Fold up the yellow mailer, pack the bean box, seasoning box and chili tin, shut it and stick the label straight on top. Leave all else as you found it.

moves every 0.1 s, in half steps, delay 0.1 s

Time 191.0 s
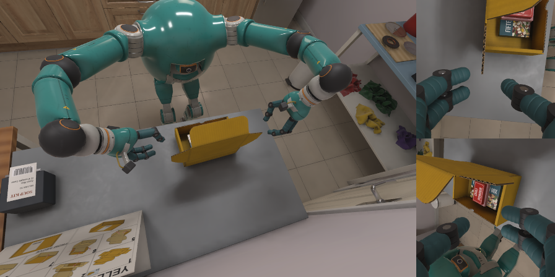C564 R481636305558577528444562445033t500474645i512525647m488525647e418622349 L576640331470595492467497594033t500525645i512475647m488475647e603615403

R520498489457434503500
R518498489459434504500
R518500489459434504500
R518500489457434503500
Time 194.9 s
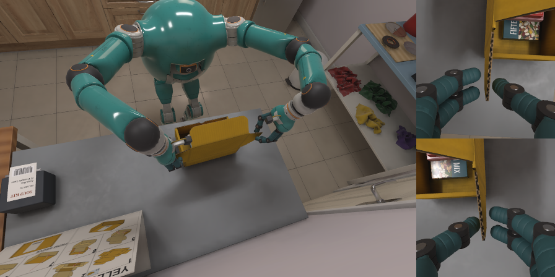C564 R496653303528595512531503405005t500488645i512510647m488510647e429623346 L571654328469595493469497595008t500513646i512489647m488488647e604621401

Rt500505500i500495500m500495500 Lt500495500i500505500m500506500
Rt500505500i500495500m500495500 Lt500494500i500505500m500506500
Rt500504498i500497498m500497498 Lt500496500i500503500m500503500
Rt500513493i500490495m500490495 Lt500490495i500507496m500507496
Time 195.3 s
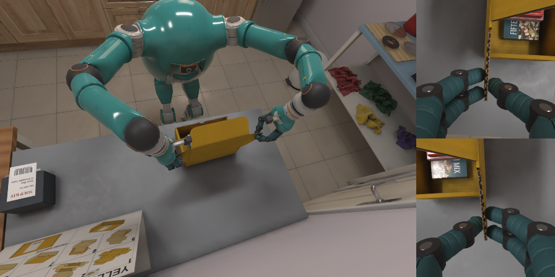C564 R496653303528595512531503405000t500491646i512507647m488508647e429623346 L571654328469595493469497595000t500509646i512492647m488492648e604621401

Rt500522487i500483491m500483491 Lt500482489i500514492m500515492
Rt500524485i500481490m500482490 Lt500475484i500519489m500520489
Rm500481490 Lt500477485
Rt500523486 Lt500477486i500519491
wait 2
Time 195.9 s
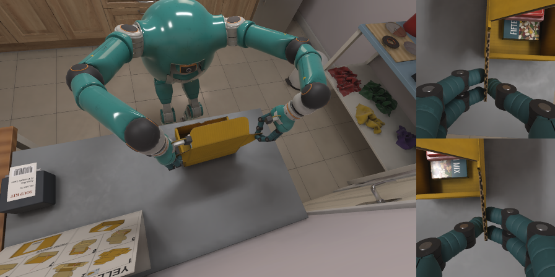C564 R496653302528595512531503405000t500492644i512506646m488507646e429623345 L571654328469595493469497595000t500507645i512493646m488493646e604621401

hold
hold
L500498502
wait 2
L500498500
hold
R498500500502502500500 L500498500500498500500
R497500506502512500500 L499498506500488500500
R496500512500524502500 L498498512500476500500
R497498520498542502500 L493498519500458498500
